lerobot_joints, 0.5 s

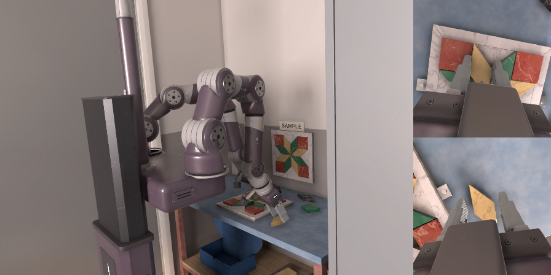R joints -9 26 60 102 20 -35 6, 386 -180 29, 44 -12 -89, -26 -97 0, 56. L joints -28 47 28 95 39 -22 -13, 490 23 42, 50 0 -87, 0 -100 0, 37. Torso joints 757. Base. Camera -479 -927 527, 59 79 -16, 79 -61 -8
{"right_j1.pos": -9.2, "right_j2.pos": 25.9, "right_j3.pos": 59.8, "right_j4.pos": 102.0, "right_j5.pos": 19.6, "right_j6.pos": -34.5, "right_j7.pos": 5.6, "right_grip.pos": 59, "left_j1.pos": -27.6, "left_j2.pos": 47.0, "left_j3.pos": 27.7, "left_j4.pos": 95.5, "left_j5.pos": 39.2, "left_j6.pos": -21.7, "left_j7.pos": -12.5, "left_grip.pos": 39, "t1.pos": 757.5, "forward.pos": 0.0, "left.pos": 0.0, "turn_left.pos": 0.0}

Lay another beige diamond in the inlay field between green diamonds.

{"right_j1.pos": -9.0, "right_j2.pos": 25.8, "right_j3.pos": 59.8, "right_j4.pos": 102.1, "right_j5.pos": 19.5, "right_j6.pos": -34.5, "right_j7.pos": 5.5, "right_grip.pos": 24, "left_j1.pos": -27.6, "left_j2.pos": 47.0, "left_j3.pos": 27.7, "left_j4.pos": 95.6, "left_j5.pos": 39.2, "left_j6.pos": -21.7, "left_j7.pos": -12.6, "left_grip.pos": 55, "t1.pos": 757.5, "forward.pos": 0.0, "left.pos": -0.1, "turn_left.pos": 0.0}
